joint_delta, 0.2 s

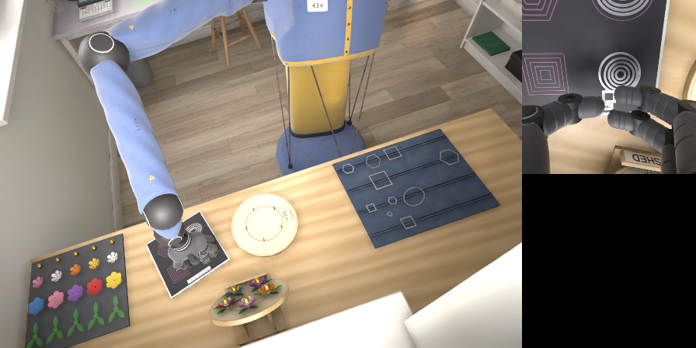R joints 104 49 -125 79 -68 16 4, 839 -527 826, -3 3 -100, -43 90 4, 6, tips 0 -16 159, 15 15 160, -15 9 159. Torso joints 662. Base. Camera 1193 -225 1848, -53 -7 -84, 7 99 -13

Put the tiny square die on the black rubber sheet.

R491500491440505513451497t500501499i500497499m500500500 B500500500
